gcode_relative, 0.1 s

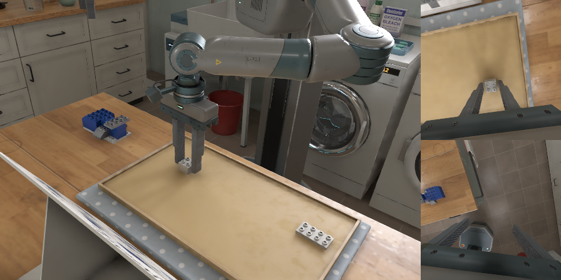R 655 -150 1113, 0 0 -100, 0 -100 0, 128. L 572 479 901, 0 0 -100, 37 -93 0, 43. Base. Camera 848 1099 1390, -40 -75 -53, -89 45 4

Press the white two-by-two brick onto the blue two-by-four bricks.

G4 P0
